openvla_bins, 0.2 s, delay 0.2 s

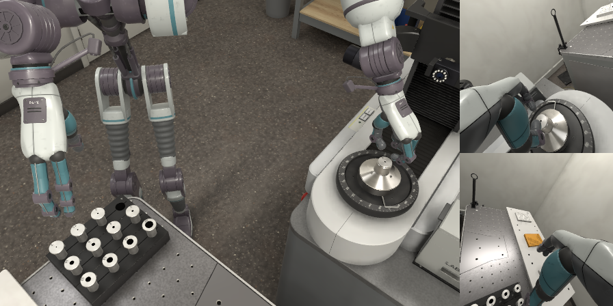R -284 38 720, 1 65 76, 8 76 -65, 119, tips 21 -14 152, 30 130 154, 6 130 155. L 410 1 1050, 2 66 75, -56 -61 55, 11, tips 24 -36 133, 26 -80 135, 8 -55 93. Camera 954, -1 -65 -76

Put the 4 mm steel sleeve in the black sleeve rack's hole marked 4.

128 128 128 128 128 128 255 128 128 128 128 128 128 128 128 128 129 132 132 128 128 128 24 128 128 128 128 128 128 128 128 128
